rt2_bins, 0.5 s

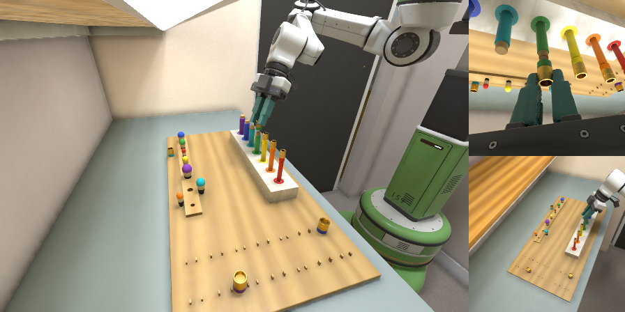R 802 2 1076, 41 24 -88, -50 87 0, 17. Camera 1030 531 1293, -24 -83 -51, -96 28 1

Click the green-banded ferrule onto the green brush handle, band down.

0 128 128 120 127 130 128 255
